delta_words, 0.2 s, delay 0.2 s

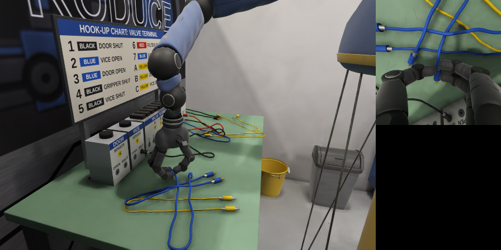R -54 409 667, -4 100 6, -89 -1 -45, 5, tips 0 -17 158, 15 9 160, -15 13 159. Base. Camera 1287, 0 33 94, 100 0 0

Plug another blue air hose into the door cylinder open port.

R up 34 tipaway 0 close 5t500518489i500483490m500484492 B500500500
